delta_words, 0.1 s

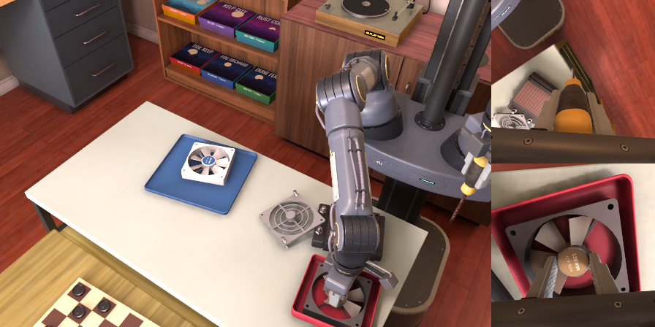R 208 926 502, 0 100 0, -54 0 -84, 41. L 457 666 616, 0 100 0, 33 0 -94, 31. Base. Camera 963, 0 72 70, 100 0 0

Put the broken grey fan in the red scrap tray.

R down 2 tipaway 0 open 12 L right 0 close 14 B500500500
